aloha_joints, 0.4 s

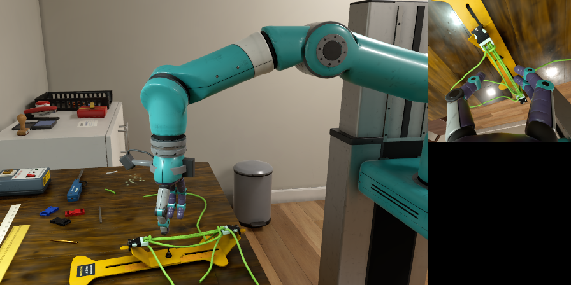R joints 94 65 47 -23 79 85, 25 -539 835, 0 -1 -100, -93 36 0, 46, tips 0 -30 122, 10 30 123, -10 30 123. Torso joints 526. Camera 659 -571 1149, -95 17 -26, 17 99 0
[1.635, 1.143, 0.818, -0.396, 1.382, 1.488, 0.43, 0.000, -0.030, 0.122, 0.010, 0.030, 0.123, -0.010, 0.030, 0.123, 0.526]

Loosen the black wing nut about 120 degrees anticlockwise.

[1.634, 1.160, 0.808, -0.391, 1.375, 1.491, 0.43, 0.000, -0.031, 0.122, 0.010, 0.029, 0.123, -0.010, 0.029, 0.123, 0.526]
